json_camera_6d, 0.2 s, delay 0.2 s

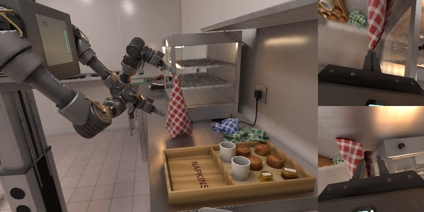R 12 38 1021, 80 41 43, -35 -26 90, 33. L 70 -168 932, 85 50 15, 0 -30 96, 1. Base. Camera 456, -7 -95 -30
{"right": {"position": [0.012, 0.038, 1.021], "rotation": [-0.484, 0.873, 0.063, -0.347, -0.257, 0.902], "gripper": 0.033}, "left": {"position": [0.070, -0.168, 0.932], "rotation": [-0.519, 0.817, 0.252, -0.002, -0.296, 0.955], "gripper": 0.001}, "base": [0.000, 0.000, 0.000]}

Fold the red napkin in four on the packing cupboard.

{"right": {"position": [0.018, 0.035, 1.035], "rotation": [-0.476, 0.877, 0.065, -0.346, -0.255, 0.903], "gripper": 0.033}, "left": {"position": [0.071, -0.167, 0.929], "rotation": [-0.520, 0.816, 0.254, -0.002, -0.298, 0.955], "gripper": 0.003}, "base": [0.000, 0.000, 0.000]}
